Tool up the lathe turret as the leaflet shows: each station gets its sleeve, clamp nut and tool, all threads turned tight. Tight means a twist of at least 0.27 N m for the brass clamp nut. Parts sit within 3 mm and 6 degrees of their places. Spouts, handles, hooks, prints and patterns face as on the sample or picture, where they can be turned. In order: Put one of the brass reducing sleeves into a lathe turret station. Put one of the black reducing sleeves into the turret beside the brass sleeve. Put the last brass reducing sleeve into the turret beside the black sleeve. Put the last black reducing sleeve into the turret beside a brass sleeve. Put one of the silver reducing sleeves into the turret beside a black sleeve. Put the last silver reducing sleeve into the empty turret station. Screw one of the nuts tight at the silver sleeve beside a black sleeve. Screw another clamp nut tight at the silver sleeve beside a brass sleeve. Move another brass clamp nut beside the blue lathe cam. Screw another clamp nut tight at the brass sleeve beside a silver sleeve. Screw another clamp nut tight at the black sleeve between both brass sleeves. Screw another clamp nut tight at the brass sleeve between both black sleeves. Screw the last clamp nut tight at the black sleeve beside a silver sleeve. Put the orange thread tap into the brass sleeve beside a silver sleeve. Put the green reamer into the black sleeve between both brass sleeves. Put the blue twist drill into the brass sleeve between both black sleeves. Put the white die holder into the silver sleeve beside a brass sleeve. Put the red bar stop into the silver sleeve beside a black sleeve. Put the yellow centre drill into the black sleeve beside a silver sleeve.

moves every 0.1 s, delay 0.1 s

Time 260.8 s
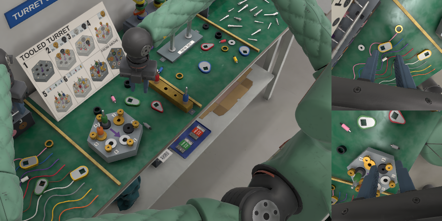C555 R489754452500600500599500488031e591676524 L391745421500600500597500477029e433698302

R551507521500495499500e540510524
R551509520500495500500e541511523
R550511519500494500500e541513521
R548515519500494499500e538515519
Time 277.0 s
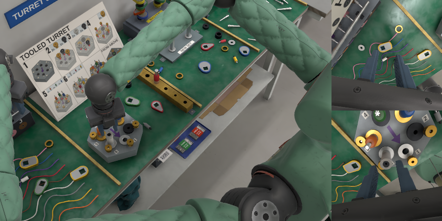C555 R460764417500600500592500540033e554687500 L391745422500600500597500477029e433698302

R524487545
R525494549500499500500
R525499549500498500500e531506529
R526501549
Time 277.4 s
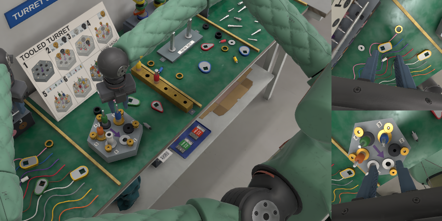C555 R469756435500600500591500542033e568684512 L391745422500600500597500477029e433698302

R526503547500499500500
R525506547500498499500
R525508548e531511523
R525509548501499500500
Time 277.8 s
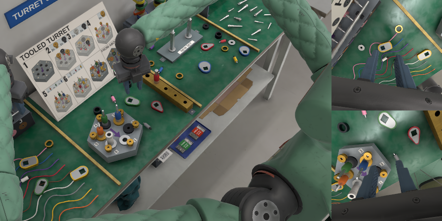C555 R480758456500600499590500544033e585687525 L391745421500600500597500477029e433698302

R525509547501499500500
R525511546500499500500
R524515546500499500500e531516518
R522518541500498500500
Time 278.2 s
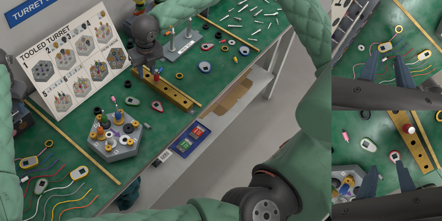C555 R490763477500600500589500545033e602691535 L391745422500600500597500477029e433698302

R516521530
R510523519501499500500
R505515508501499500500
hold
